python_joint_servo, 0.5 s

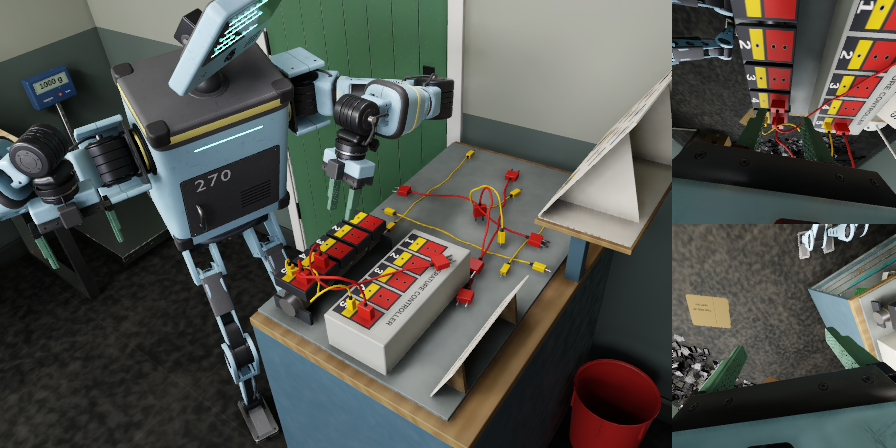R joints 138 77 -80 124 -63 115 -126, 321 -367 310, 0 0 -100, 0 100 0, 110. L joints 109 45 -70 119 99 -88 -6, 419 122 221, 5 -32 -94, 99 15 1, 48. Torso joints 449. Base. Camera 1303 -342 936, -71 36 -60, 52 85 -11
right.servo_j([2.413, 1.351, -1.401, 2.172, -1.101, 2.010, -2.204])
right.gripper.move(0.110)
left.servo_j([1.901, 0.780, -1.215, 2.085, 1.733, -1.533, -0.098])
left.gripper.move(0.048)
torso.move(0.449)
base.move(0.000, 0.000, 0.000)

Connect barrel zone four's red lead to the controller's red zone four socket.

right.servo_j([2.410, 1.352, -1.402, 2.173, -1.103, 2.008, -2.205])
left.servo_j([2.202, 0.555, -1.645, 1.705, 1.677, -1.814, -0.490])
